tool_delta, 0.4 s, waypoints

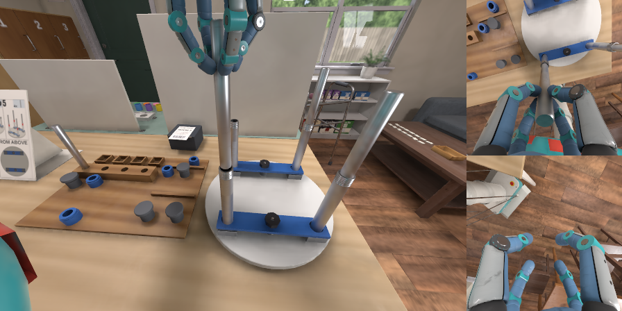R 456 -14 -112, 0 100 0, 85 0 -52, 47, tips 0 -30 123, 29 0 123, 0 30 123, -30 0 123. L -15 18 202, 1 100 4, 90 -2 43, 13, tips 0 15 122, 14 0 123, 0 -11 122, -12 0 122. Base. Head 32 36. Camera 1172, 0 59 81, 100 0 0

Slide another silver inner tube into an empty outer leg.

R500500500500500500499i500500500m500500500r500500500 L499501511500500500487t500482489i472501480m500526481r526501482 B500500500
